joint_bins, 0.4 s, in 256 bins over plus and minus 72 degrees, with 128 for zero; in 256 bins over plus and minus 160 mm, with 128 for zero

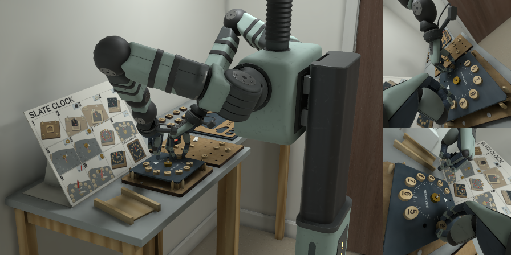R joints 112 31 34 128 13 33 -56, 406 -94 53, -1 0 -100, 79 61 -1, 16, tips 13 25 104, 20 53 106, 6 54 105, -9 35 49. L joints 115 30 42 122 13 7 -79, 404 42 95, 1 0 -100, -34 94 0, 0, tips 18 -37 67, 15 -40 105, 5 -36 62, -8 -34 55. Torso joints 769. Base. Camera -424 1337 741, 45 -83 -34, -88 -48 0

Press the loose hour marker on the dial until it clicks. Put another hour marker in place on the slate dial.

126 129 129 128 129 129 127 3 128 128 128 128 128 128 128 128 128 128 128 128 128 128 128 128 128 128 128 0 128 128 128 128 128 128 128 128 128 128 128 128 128 128 128 128
